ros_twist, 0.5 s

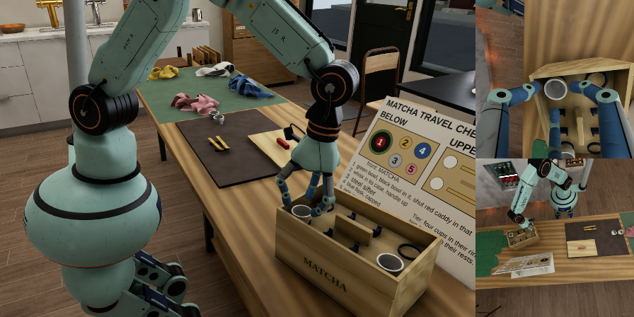R 306 -363 153, -15 6 -99, 91 -37 -16, 52, tips 0 -34 147, 30 17 147, -29 17 146. Base. Camera -55 -878 583, 34 82 -47, 92 -39 -2

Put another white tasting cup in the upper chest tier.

twist: {linear: {x: 0.020, y: 0.147, z: 0.050}, angular: {x: 0.00, y: 0.00, z: -0.15}}
gripper: {position: 0.070}
thumb: {thumb_x: 0.000, thumb_y: -0.018, thumb_z: 0.000}
index: {index_x: 0.016, index_y: 0.008, index_z: 0.000}
middle: {middle_x: -0.016, middle_y: 0.007, middle_z: -0.001}
cmd_vel: {linear: {x: 0.000, y: 0.000}, angular: {z: 0.000}}
